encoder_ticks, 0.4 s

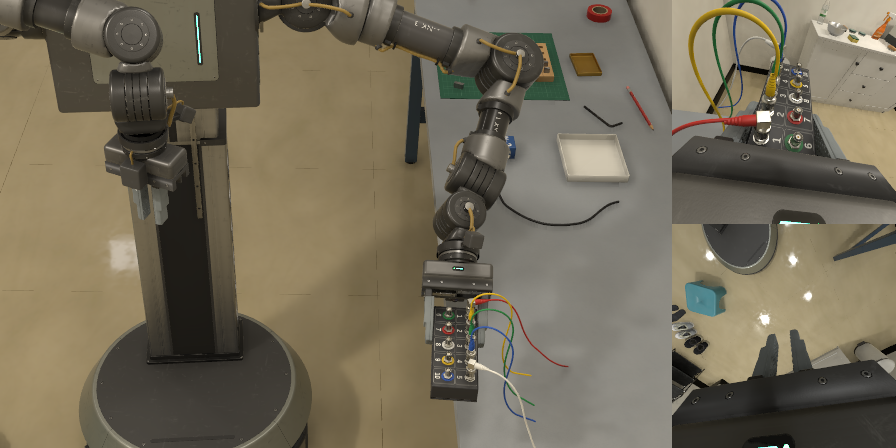R joints 125 -3 -110 89 -69 35 30, 495 12 377, 0 0 -100, 46 89 0, 18. L joints 21 74 -50 106 4 -20 -107, 584 468 174, 90 -14 -41, -16 -99 0, 70. Torso joints 807. Camera 1764 173 1424, -76 7 -65, 8 100 1
3472,2011,797,3058,1267,2451,2391,18,2287,2888,1480,3260,2096,1823,836,70,807

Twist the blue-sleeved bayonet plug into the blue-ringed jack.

3463,2001,769,2987,1255,2472,2682,18,2404,2803,1489,3349,1947,1723,835,60,806
